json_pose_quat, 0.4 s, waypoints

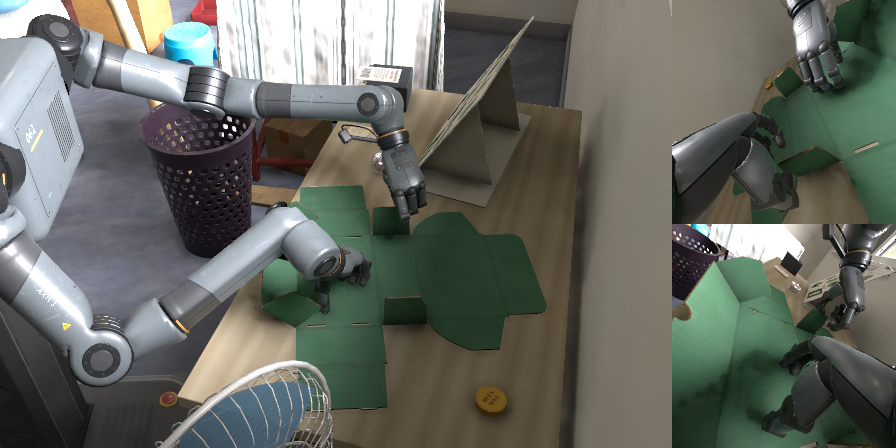R 591 -81 18, 1 0 -100, 51 86 1, 70, tips 17 3 123, 27 90 125, 6 88 124, -17 91 121. L 733 88 61, 14 -1 -99, -25 97 -4, 20, tips 17 -21 107, 26 -72 109, 6 -43 74, -13 -40 67. Base. Camera 565 -964 926, 2 76 -64, 100 -4 -2
{"right": {"position": [0.591, -0.081, 0.018], "rotation": [0.005, 0.264, 0.964, 0.004], "gripper": 0.070, "thumb": [0.017, 0.003, 0.123], "index": [0.027, 0.090, 0.125], "middle": [0.006, 0.088, 0.124], "ring": [-0.017, 0.091, 0.121]}, "left": {"position": [0.733, 0.088, 0.061], "rotation": [0.069, -0.125, 0.990, -0.011], "gripper": 0.020, "thumb": [0.017, -0.021, 0.107], "index": [0.026, -0.072, 0.109], "middle": [0.006, -0.043, 0.074], "ring": [-0.013, -0.040, 0.067]}, "base": [0.000, 0.000, 0.000]}

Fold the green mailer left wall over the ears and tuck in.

{"right": {"position": [0.590, -0.083, 0.003], "rotation": [0.002, 0.263, 0.965, -0.004], "gripper": 0.067, "thumb": [0.017, 0.005, 0.124], "middle": [0.006, 0.089, 0.124]}, "left": {"position": [0.735, 0.085, 0.048], "rotation": [0.068, -0.122, 0.990, -0.013], "gripper": 0.021, "index": [0.027, -0.072, 0.109], "middle": [0.006, -0.043, 0.075], "ring": [-0.013, -0.040, 0.066]}}
